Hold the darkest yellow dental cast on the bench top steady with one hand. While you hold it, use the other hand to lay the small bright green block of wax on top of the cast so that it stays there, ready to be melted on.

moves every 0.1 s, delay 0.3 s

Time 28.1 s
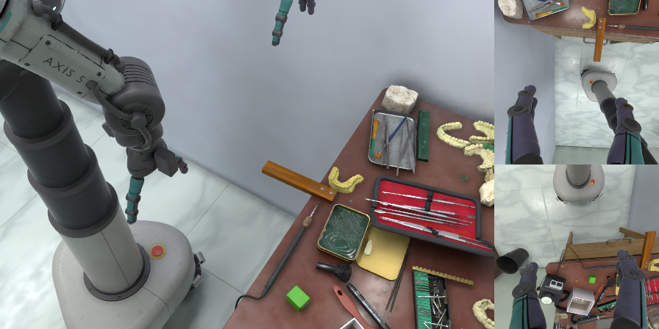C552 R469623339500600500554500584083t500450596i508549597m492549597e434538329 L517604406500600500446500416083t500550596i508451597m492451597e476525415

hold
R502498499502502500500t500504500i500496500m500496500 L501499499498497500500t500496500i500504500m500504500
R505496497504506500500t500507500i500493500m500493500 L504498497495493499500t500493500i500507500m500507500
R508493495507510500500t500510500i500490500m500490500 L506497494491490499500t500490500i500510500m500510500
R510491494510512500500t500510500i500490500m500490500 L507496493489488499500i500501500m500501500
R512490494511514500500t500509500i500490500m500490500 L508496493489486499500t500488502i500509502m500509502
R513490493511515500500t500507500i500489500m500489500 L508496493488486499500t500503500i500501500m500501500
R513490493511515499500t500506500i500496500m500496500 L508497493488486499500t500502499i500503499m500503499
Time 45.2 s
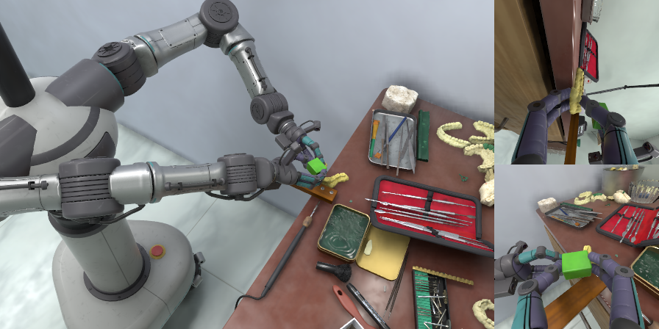C552 R531664379582542540544500410025t500481596i508518597m492518597e445633345 L535673388556507418504400494006t500508595i508490596m492491596e483646465

hold
hold
hold
R501501500500499500500
R502504500500498500500
R502505500500498500500
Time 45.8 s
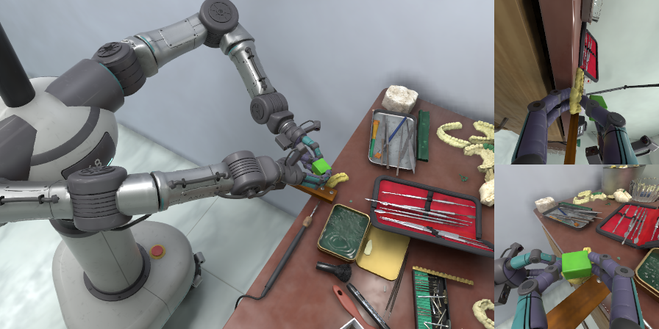C552 R533665380582542540544500410025t500481596i508518597m492518597e446637346 L535673388556507418504400494006t500508595i508491596m492491596e483646465

R501504499
R500504499
R500504500
hold
hold
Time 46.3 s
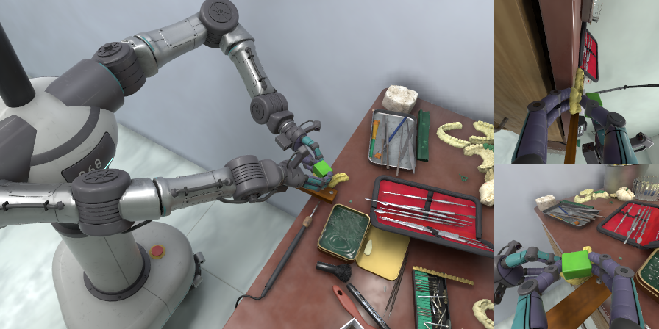C552 R534667380581542541546500411025t500481596i508518597m492518597e446641346 L535673388556507418504400494006t500508595i508490596m492491596e483646465

hold
Rt500507498i500495499m500495499
Rt500501500i500499500m500499500
Rt500499500i500501500m500501500
hold
Rt500499500i500501500m500501500
Ri500501500m500501500
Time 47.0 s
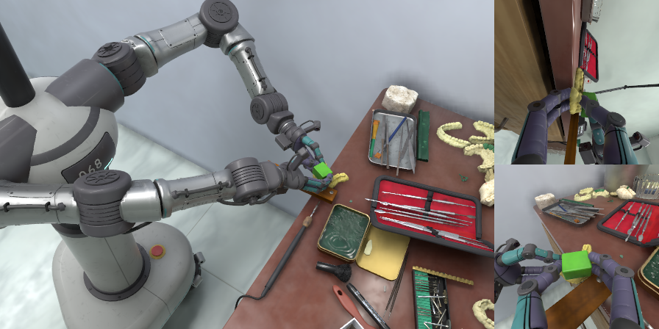C552 R534667380581542541546500411027t500480596i508518597m492519597e446642346 L535673388556507418504400494006t500508595i508491596m492491596e483646465

Rt500496500i500504500m500504500
Rt500497500
hold
Rm500501500 Lt500485492i500515493m500514493
hold
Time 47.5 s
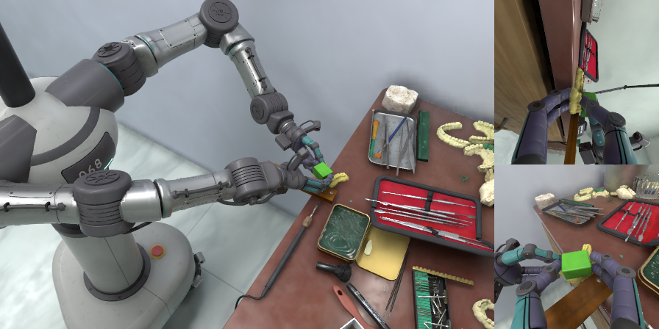C552 R534667380581542541546500411033t500477596i508521597m492522597e446642346 L535673388556507418504400494006t500508595i508491596m492491596e483646465

hold
R498498499
R495495497
R492494495
R490493494
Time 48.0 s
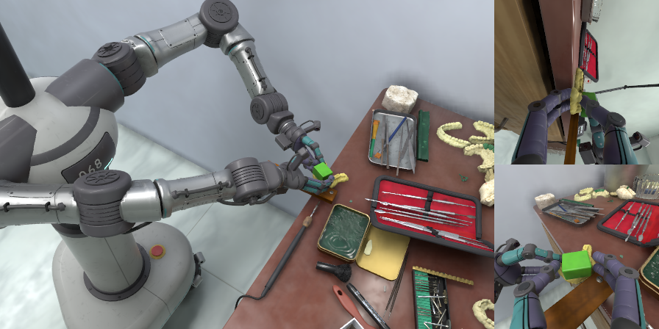C552 R534667380581542541546500411036t500476596i508523597m492523597e446641346 L535673388556507418504400494006t500508595i508491596m492491596e483646465

R487490492
R482488489
R478485486
R474482484
R476483485
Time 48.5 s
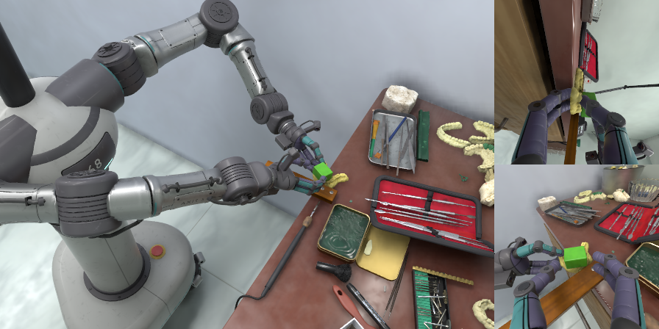C552 R527663376581542541545500411036t500476596i508523597m492523597e443629338 L535673388556507418504400494006t500508595i508491596m492491596e483646465

R482488490
R490493495
hold
hold
R500500500
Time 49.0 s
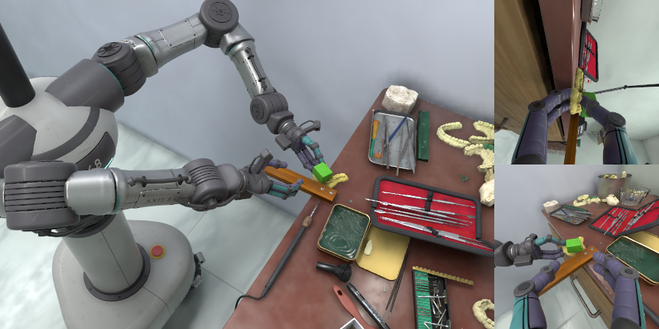C552 R517656369581542541545500411036t500476596i508523597m492523597e435615332 L535673388556507418504400494006t500508595i508491596m492491596e483646465

hold
L500499500500499500500
L500499500500497500500
L500499500500495500500
L500500500500493500500
L501500501500492500500
